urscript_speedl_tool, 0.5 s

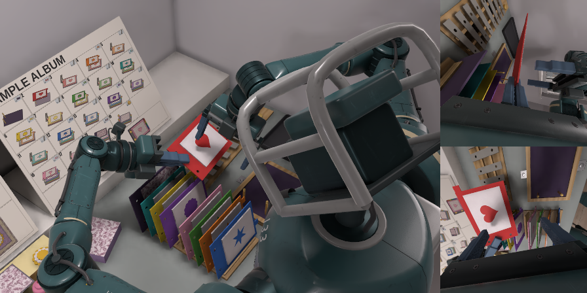R 8 846 849, -30 95 7, 83 29 -48, 110. L -81 872 838, 86 40 31, 46 -87 -15, 2. Base. Camera 1037, 0 70 71, 100 0 0

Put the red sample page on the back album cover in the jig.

speedl(in_tool([-0.014, -0.047, 0.006, 0.14, -0.04, -0.05]), a=5) # right
rq_move(0) # right
speedl(in_tool([0.025, 0.014, 0.066, -0.11, 0.00, -0.18]), a=5) # left
rq_move(255) # left
set_base([0.000, 0.000, 0.000])
